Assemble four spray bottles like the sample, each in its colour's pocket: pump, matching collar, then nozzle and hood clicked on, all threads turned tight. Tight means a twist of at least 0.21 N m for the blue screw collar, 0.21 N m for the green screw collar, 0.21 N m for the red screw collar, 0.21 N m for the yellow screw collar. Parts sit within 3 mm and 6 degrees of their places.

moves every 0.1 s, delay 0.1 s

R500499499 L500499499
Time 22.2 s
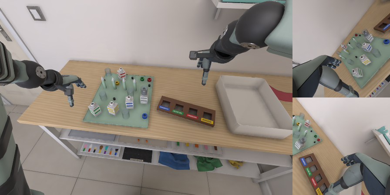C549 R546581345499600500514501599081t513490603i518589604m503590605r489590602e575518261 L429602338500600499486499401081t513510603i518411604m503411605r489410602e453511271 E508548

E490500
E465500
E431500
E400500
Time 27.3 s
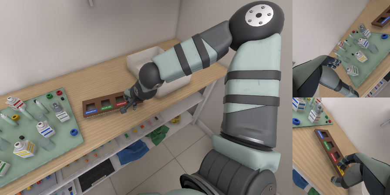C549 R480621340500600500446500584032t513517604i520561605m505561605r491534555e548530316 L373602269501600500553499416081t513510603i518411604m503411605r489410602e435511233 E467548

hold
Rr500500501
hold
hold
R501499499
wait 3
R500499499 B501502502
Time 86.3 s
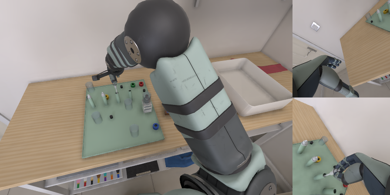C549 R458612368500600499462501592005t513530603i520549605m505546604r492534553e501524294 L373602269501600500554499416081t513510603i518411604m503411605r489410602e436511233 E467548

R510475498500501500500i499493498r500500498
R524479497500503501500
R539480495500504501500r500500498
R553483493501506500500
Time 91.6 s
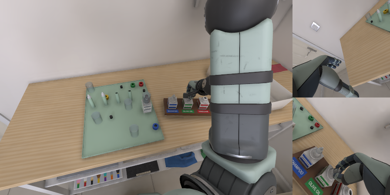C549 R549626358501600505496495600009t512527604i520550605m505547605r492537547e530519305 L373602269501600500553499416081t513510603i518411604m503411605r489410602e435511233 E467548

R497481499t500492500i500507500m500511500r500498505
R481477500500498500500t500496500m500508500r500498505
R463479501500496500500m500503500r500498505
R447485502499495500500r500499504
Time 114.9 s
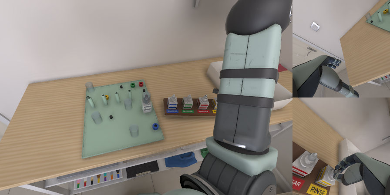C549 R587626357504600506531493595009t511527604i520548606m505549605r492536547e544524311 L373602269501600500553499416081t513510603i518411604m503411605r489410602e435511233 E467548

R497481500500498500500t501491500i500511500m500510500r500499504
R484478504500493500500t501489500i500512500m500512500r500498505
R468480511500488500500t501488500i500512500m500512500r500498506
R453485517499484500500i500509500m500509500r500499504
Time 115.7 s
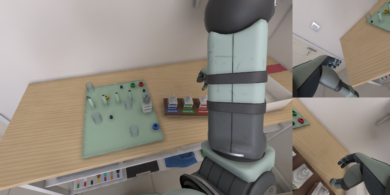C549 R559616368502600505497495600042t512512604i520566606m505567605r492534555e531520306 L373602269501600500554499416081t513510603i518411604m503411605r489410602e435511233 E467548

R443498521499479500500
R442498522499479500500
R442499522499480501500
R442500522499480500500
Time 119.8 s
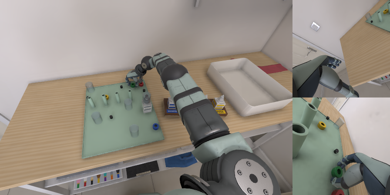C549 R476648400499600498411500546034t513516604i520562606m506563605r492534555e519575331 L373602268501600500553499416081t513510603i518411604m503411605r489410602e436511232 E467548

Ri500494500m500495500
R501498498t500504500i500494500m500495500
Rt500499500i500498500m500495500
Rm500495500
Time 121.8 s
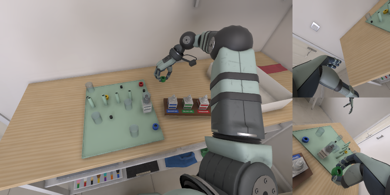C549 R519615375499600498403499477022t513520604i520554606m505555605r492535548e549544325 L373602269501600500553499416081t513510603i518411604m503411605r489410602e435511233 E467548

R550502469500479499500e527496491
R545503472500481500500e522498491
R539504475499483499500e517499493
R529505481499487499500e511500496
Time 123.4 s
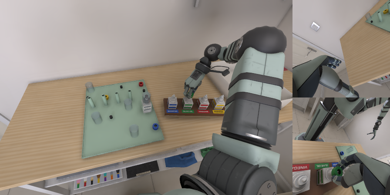C549 R548624357500600498422499437022t513520604i520554606m505555605r491536547e562543321 L373602269501600500554499416081t513510603i518411604m503411605r489410602e435511233 E467548

R500505499
R500501499
hold
hold
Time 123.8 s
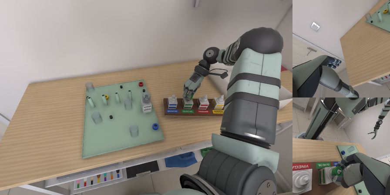C549 R548626357499600499422499437021t512520604i520554606m505555605r491536547e561544322 L373602269501600500553499416081t513510603i518411604m503411605r489410602e435511233 E467548

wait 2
R500499500500517499500t501519495i498488496m500492497
R500499501500534499500
R500499500500545500500
R500499500500551500500t503520494
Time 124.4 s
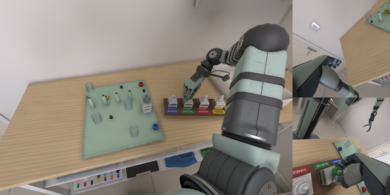C549 R548626358500600498409499458021t511520604i520553606m505555605r491536547e561540319 L373602269501600500553499416081t513510603i518411604m503411605r489410602e435511233 E467548

R500500499500553499500
R501500499501553499500
R501499499501553499500
R501500499501553499500
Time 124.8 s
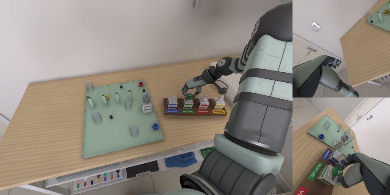C549 R548626358500600498406501533021t511521604i520553605m505555605r491536547e559528311 L373602269501600500554499416081t513510603i518411604m503411605r489410602e435511233 E467548

R500500499500553499500
R500500499500553500500e456485492
R500500499501552500500t505520494
R500500499501550499500
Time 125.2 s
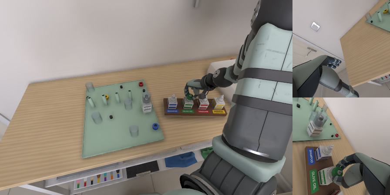C549 R548626358500600497458502591021t511520604i520553605m505555605r491536547e547519305 L373602269501600500554499416081t513510603i518411604m503411605r489410602e435511233 E467548

R500500498500548499500
R500500498500547500500e444504493
R500500498500549500500e459505493
R500500498500552500500
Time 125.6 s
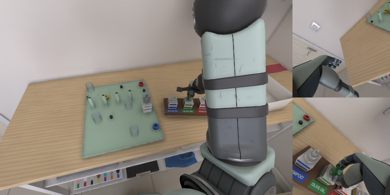C549 R549627357500600498527502596021t512520604i520553606m505555605r491536547e523518302 L373602269501600500554499416081t513510603i518411604m503411605r489410602e436511233 E467548

R500500498501553500500
R500500498501554500500
R500500498500554500500
R500500499500554500500
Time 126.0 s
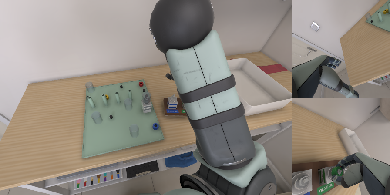C549 R549627357500600499587501550021t512520604i520553606m505555605r491536547e508524302 L373602269501600500554499416081t513510603i518411604m503411605r489410602e436511233 E467548

R500500499500553500500
R500500499499553501500
R500500499499554501500
R500500499499554500500
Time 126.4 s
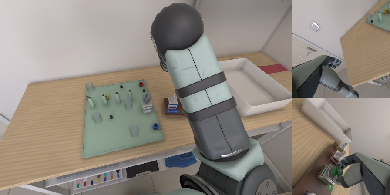C549 R549627357500600499596500473021t512520604i520553606m505555605r491536547e511530310 L373602269501600500553499416081t513510603i518411604m503411605r489410602e436511233 E467548

R500500499499550500500
R500500499499544500500
R500500498500530500500
R500500498500514500500
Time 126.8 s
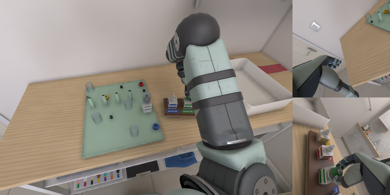C549 R549627357500600498553499415021t512520604i520553606m505555605r491536547e524537320 L373602269501600500553499416081t513510603i518411604m503411605r489410602e435511232 E467548

hold
hold
Rt503519495
R500500499t501509498i499494499m500496499
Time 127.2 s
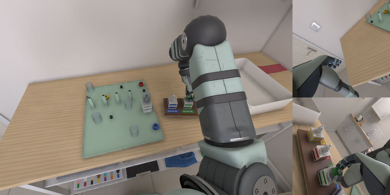C549 R549627357500600498542498409021t512520604i520553606m505555605r491536547e528538322 L373602269501600500554499416081t513510603i518411604m503411605r489410602e435511233 E467548

R500500500501499500500t499500500i500501500m500501500
Rt500499500
R500500500501497500500m500501500
R500500499501484500500t500499500i500500499
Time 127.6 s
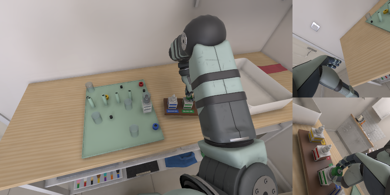C549 R549627357500600499542499409024t512519605i521555606m505556605r491536547e527538322 L373602269501600500554499416081t513510603i518411604m503411605r489410602e435511233 E467548

R500500499500468500500t500499500i500501500m500501500
R500499498500456500500t500495500i500506500m500505500r500500501
R500498498501450500500t500494500i499510500m500506500r500499504
R500498497501448500500t500496500i499507500m500505500e467485473
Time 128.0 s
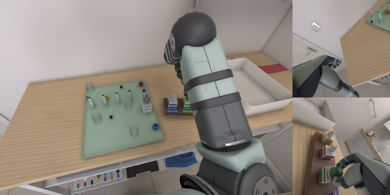C549 R549628357500600499576499434028t512517605i521557606m505558605r491536547e518534317 L373602269501600500554499416081t513510603i518411604m503411605r489410602e435511232 E467548

R501499498500447500500t501500500i499503500r501499504
R501499499500447500500t500502500r501499504
R501499500500448500500i500499500r500499504
R501499500501448500500t500501500r500499504
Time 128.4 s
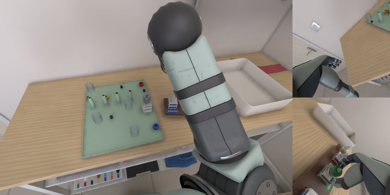C549 R549627357500600498600501507037t513514605i520564606m505563605r492535552e508528306 L373602269501600500554499416081t513510603i518411604m503411605r489410602e436511233 E467548

R501500501501447500500
R501499501500447500500r500500501
R501499501500448501500e540485502
R501500501500448501500e538492507
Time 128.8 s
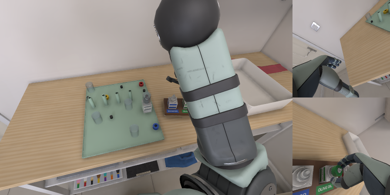C549 R549627357500600498566502576036t512515605i520563606m505563605r492534556e513521301 L373602269501600500553499416081t513510603i518411604m503411605r489410602e436511233 E467548

R501500501500449500500e530502514
R500498501500449500500e532507520
R500498501500447500500
R500499501500446501500e554510515
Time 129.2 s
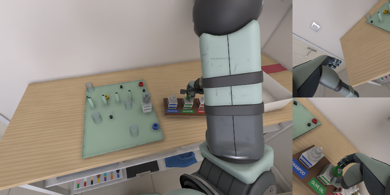C549 R549627357500600498496502600036t512515605i520563606m505563605r492534555e527520306 L373602269501600500554499416081t513510603i518411604m503411605r489410602e435511233 E467548

R501500500500446501500
R501499499501446501500
R499499499501447501500
R499500499500447500500
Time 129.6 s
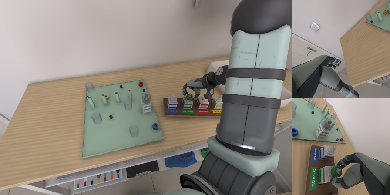C549 R548626358500600498426501567036t512515605i520563606m505563605r492534555e547525312 L373601269501600500553499416081t513510603i518411604m503411605r489410602e435511233 E467548

R499500499500447500500
R499499498500447500500e519528517
R500499498500448500500e519527513
R500499498500452500500e517524510
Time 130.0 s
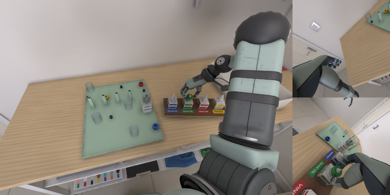C549 R548627358500600498400500495036t512515605i520563606m505563605r492534555e556536319 L373602269501600500553499416081t513510603i518411604m503411605r489410602e435511233 E467548

R500499498500459500500
R500499498500475500500
hold
hold
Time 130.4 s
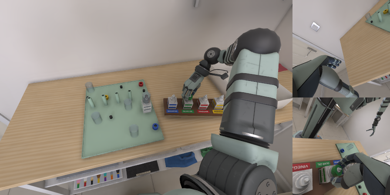C549 R548627358500600499420499441036t512515605i520563606m505563605r492534555e560545322 L373602269501600500554499416081t513510603i518411604m503411605r489410602e435511232 E467548

hold
R500499497t500503500i500496500m500496500
R500499496t500505500i500494500m500495500
Rt500505500i500494500m500495500
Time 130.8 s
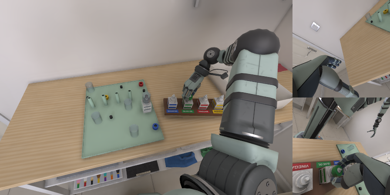C549 R548627358500600498420499440034t512516605i520563606m505562605r492534555e560545322 L373602269501600500554499416081t513510603i518411604m503411605r489410602e435511233 E467548

Rt500505500i500494500m500495500
R499499498t500504500i500495500m500495500
R499499498500502501500t500501500i500498500m500499500
R500499498500516500500t501509498i499496498m500497498r500500499
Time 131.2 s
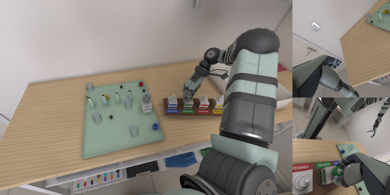C549 R548627357500600498420499440024t513520605i520556606m505557606r492534555e560544322 L373602269501600500553499416081t513510603i518411604m503411605r489410602e435511233 E467548

R500499499500533500500t501517495i499493497m500494497r500500497
R500499499500544500500t502521494i499490497m500491496
R500499499500550500500t503519494e498471481
R500498499500553499500t503519494i498489497m500490496r500500498
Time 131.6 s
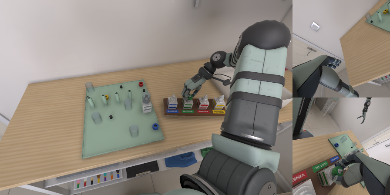C549 R548627357499600498403499478022t511522604i520556605m505556605r492534553e560538318 L373602269501600500553499416081t513510603i518411604m503411605r489410602e435511233 E467548

R500498499500553499500t504519494r500500498
R500499499500552499500r500500498
R500499499500552499500
R500499499500553499500r500500498
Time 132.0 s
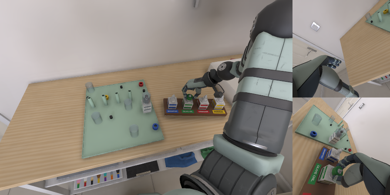C549 R548627357499600498415501553021t512522604i520555605m506556605r492534551e556526310 L373602269501600500554499416081t513510603i518411604m503411605r489410602e435511233 E467548

R500499499501552499500
R500500499501550499500
R500500499500549500500m499490497r500501498
R499499498500547500500
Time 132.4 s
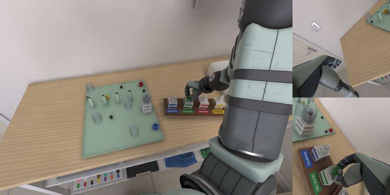C549 R549627357500600498476502597021t512522604i520555605m506556605r492534549e541519305 L373602269501600500554499416081t513510603i518411604m503411605r489410602e435511233 E467548

R499499498500546499500e444504492
R500499498500547499500e453507492
R501499498501550500500r500501499
R501500499501551500500
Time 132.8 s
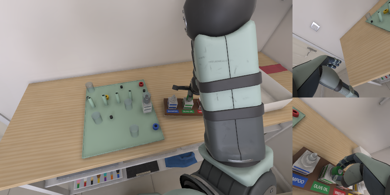C549 R549628357500600498543502590021t512522604i520555605m505556605r492535547e519519302 L373602269501600500554499416081t513510603i518411604m503411605r489410602e436511233 E467548

R500500499500552500500
R499500499500553500500
R500500499501554500500
R500500499500553500500
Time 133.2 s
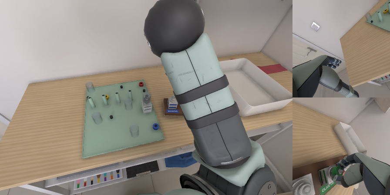C549 R549628357500600499594501535021t513522604i520555605m505556605r492536547e507526303 L373602269501600500554499416081t513510603i518411604m503411605r489410602e436511233 E467548

R500500499500553501500
R500500499500553501500
R501500499500553500500
R500500499499551500500
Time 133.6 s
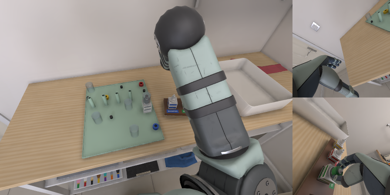C549 R549628357500600500591500458021t513522604i520555605m505556605r492536547e513532313 L373602269501600500553499416081t513510603i518411604m503411605r489410602e435511233 E467548

R500500499499546501500
R500500498500534501500
R500500498500516500500
R499499498500504500500
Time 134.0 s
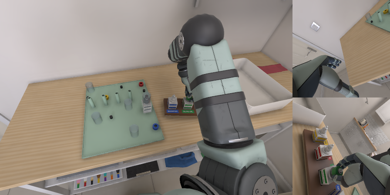C549 R549628357500600499546499411021t513522604i520555605m505556605r492536547e527537321 L373602269501600500553499416081t513510603i518411604m503411605r489410602e435511232 E467548

hold
hold
hold
R501500500t502516495i499492497m500493497
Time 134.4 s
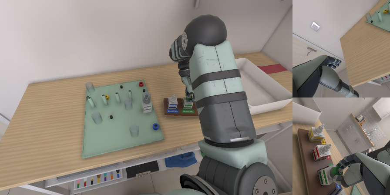C549 R549628357500600499542499409021t513522604i520555605m505556605r492536547e528537321 L373602269501600500554499416081t513510603i518411604m503411605r489410602e435511233 E467548

Rt501506499i500497499m500497499
R501500500t500499500i500501500m500501500
R501500499500497500500
R501500499500484500500i500501500m500501500
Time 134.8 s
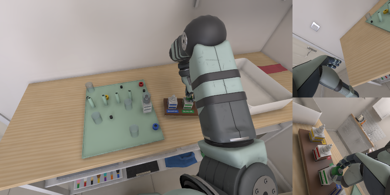C549 R549628357500600499542499409023t513521605i520556605m505556605r492536547e528538322 L373602269501600500554499416081t513510603i518411604m503411605r489410602e435511233 E467548

R500499498500468500500t500499500
R499499498501456500500t500498500i500503500m500503500
R500499498501450500500t500494500i499506500m500506500r500499502e462487476
R500498498500448499500t500495500i500505500r500499504
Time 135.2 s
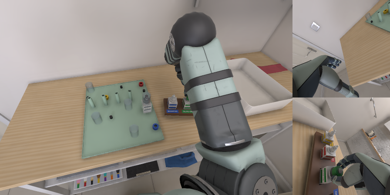C549 R549628357500600499576500435027t513519605i520558605m505558605r492536547e518534317 L373602269501600500554499416081t513510603i518411604m503411605r489410602e435511233 E467548

R500498498500447499500t500497500i500503500r500499504
R501499499500447500500m500501500r500499505
R501499500500447501500t500501500r500499505
R501499500500448501500
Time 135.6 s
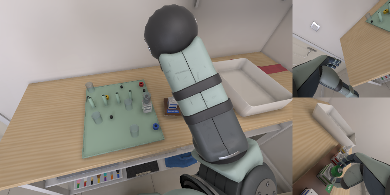C549 R549628357500600498600500508036t513515605i520563605m505563605r492534551e506529306 L373602269501600500554499416081t513510603i518411604m503411605r489410602e436511233 E467548

R501499500501448500500
R501500501501448500500r500500501
R500500501500449501500
R501500501500450501500e537492508
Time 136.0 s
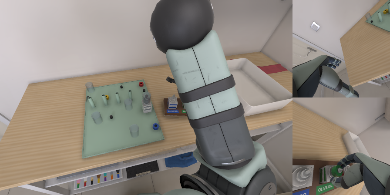C549 R549628357500600498566501575035t513516605i520563605m505563605r492534555e511522302 L373602269501600500553499416081t513510603i518411604m503411605r489410602e436511233 E467548

R501499501500450500500e528502514
R500498501500450500500e534506518
R500498501500449500500
R501499500500448500500
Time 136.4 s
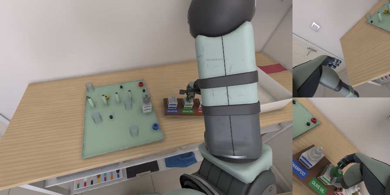C549 R549628357500600498499502600035t513516605i520563605m505563605r492534555e526521307 L373602269501600500553499416081t513510603i518411604m503411605r489410602e435511233 E467548

R501499500501447501500
R501499499501447501500e538519515
R500499499500447501500
R499500499500447500500
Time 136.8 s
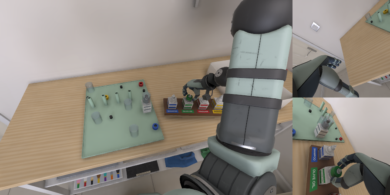C549 R548627358500600498429501571035t513516605i520563605m505563605r492534555e547525312 L373602269501600500553499416081t513510603i518411604m503411605r489410602e435511233 E467548

R499500498500447500500
R499500497500447500500e519526515
R500499497500447501500
R500499498500451501500e517525510
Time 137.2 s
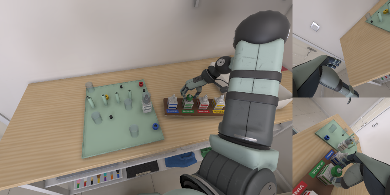C549 R548627358500600498400500499035t513516605i520563605m505563605r492534555e556536318 L373602269501600500553499416081t513510603i518411604m503411605r489410602e435511233 E467548

R500500498500457500500
R500498498500472500500
R500499498500489499500
hold
